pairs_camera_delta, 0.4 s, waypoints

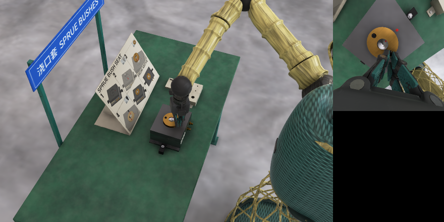R 54 43 1697, -3 62 78, 98 -12 13, 8. Camera 1477, 2 -62 -78

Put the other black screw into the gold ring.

position x=+0 y=+7 z=+8 rotation rx=+0.1 ry=+0.4 rz=-0.2 grip=-7
